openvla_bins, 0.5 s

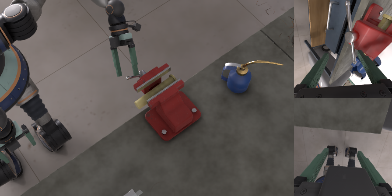R -381 157 1312, 3 44 90, -80 55 -24, 80. L -71 -91 1577, 18 97 18, 69 0 -72, 80. Camera 2232, -3 -45 -90

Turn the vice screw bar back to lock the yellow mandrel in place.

128 128 128 128 128 128 255 117 167 180 128 128 128 255
